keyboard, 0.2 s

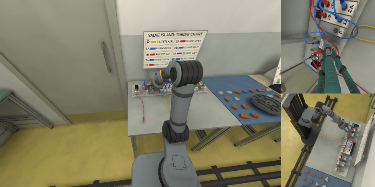R 123 561 659, -5 81 58, 90 29 -32, 28. Base. Head -5 44. Camera 636, 0 69 72, 100 0 0

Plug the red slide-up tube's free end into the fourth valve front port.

> d1 r14 s9
